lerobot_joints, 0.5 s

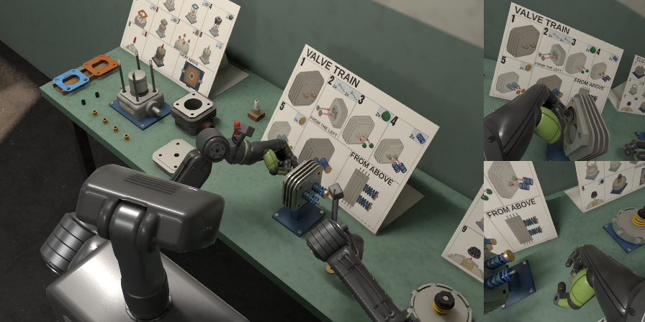R joints 62 30 -67 115 39 -93 135, 497 -36 64, 21 60 -77, 65 -67 -35, 21, tips 17 22 106, 17 72 108, 7 44 74, -10 40 66, -21 39 59. L joints 30 16 -4 102 47 -73 45, 579 123 116, 14 -82 -56, -99 -17 0, 0, tips 21 -44 80, 17 -50 125, 6 -44 74, -10 -40 66, -22 -39 60. Torso joints 373. Base. Camera -231 -403 1127, 53 46 -71, 65 -76 0
{"right_j1.pos": 62.3, "right_j2.pos": 29.9, "right_j3.pos": -67.3, "right_j4.pos": 115.4, "right_j5.pos": 38.8, "right_j6.pos": -93.2, "right_j7.pos": 135.3, "right_grip.pos": 22, "right_thumb_x.pos": 17.2, "right_thumb_y.pos": 22.2, "right_thumb_z.pos": 106.1, "right_index_x.pos": 17.0, "right_index_y.pos": 72.1, "right_index_z.pos": 107.7, "right_middle_x.pos": 6.6, "right_middle_y.pos": 43.9, "right_middle_z.pos": 73.9, "right_ring_x.pos": -10.3, "right_ring_y.pos": 40.5, "right_ring_z.pos": 65.7, "right_little_x.pos": -21.3, "right_little_y.pos": 39.0, "right_little_z.pos": 59.4, "left_j1.pos": 30.4, "left_j2.pos": 15.6, "left_j3.pos": -4.0, "left_j4.pos": 102.4, "left_j5.pos": 47.3, "left_j6.pos": -72.6, "left_j7.pos": 45.5, "left_grip.pos": 0, "left_thumb_x.pos": 21.4, "left_thumb_y.pos": -43.9, "left_thumb_z.pos": 80.3, "left_index_x.pos": 16.7, "left_index_y.pos": -50.1, "left_index_z.pos": 125.2, "left_middle_x.pos": 6.1, "left_middle_y.pos": -43.8, "left_middle_z.pos": 74.3, "left_ring_x.pos": -9.9, "left_ring_y.pos": -40.0, "left_ring_z.pos": 66.4, "left_little_x.pos": -21.9, "left_little_y.pos": -38.8, "left_little_z.pos": 59.9, "t1.pos": 373.5, "forward.pos": 0.0, "left.pos": 0.0, "turn_left.pos": 0.0}

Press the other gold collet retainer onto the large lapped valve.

{"right_j1.pos": 65.2, "right_j2.pos": 21.6, "right_j3.pos": -79.7, "right_j4.pos": 115.0, "right_j5.pos": 29.2, "right_j6.pos": -111.7, "right_j7.pos": 139.7, "right_grip.pos": 22, "right_thumb_x.pos": 17.2, "right_thumb_y.pos": 22.1, "right_thumb_z.pos": 106.1, "right_index_x.pos": 17.0, "right_index_y.pos": 71.9, "right_index_z.pos": 107.0, "right_middle_x.pos": 6.6, "right_middle_y.pos": 43.9, "right_middle_z.pos": 74.1, "right_ring_x.pos": -10.4, "right_ring_y.pos": 40.5, "right_ring_z.pos": 65.7, "right_little_x.pos": -20.8, "right_little_y.pos": 39.0, "right_little_z.pos": 59.3, "left_j1.pos": 30.1, "left_j2.pos": 15.7, "left_j3.pos": -3.9, "left_j4.pos": 102.9, "left_j5.pos": 47.7, "left_j6.pos": -72.9, "left_j7.pos": 45.5, "left_grip.pos": 0, "left_thumb_x.pos": 21.4, "left_thumb_y.pos": -44.0, "left_thumb_z.pos": 80.4, "left_index_x.pos": 21.8, "left_index_y.pos": -30.5, "left_index_z.pos": 116.0, "left_middle_x.pos": 6.1, "left_middle_y.pos": -43.8, "left_middle_z.pos": 74.2, "left_ring_x.pos": -9.9, "left_ring_y.pos": -40.2, "left_ring_z.pos": 66.5, "left_little_x.pos": -22.0, "left_little_y.pos": -38.6, "left_little_z.pos": 60.3, "t1.pos": 374.2, "forward.pos": 0.2, "left.pos": 0.1, "turn_left.pos": 0.0}
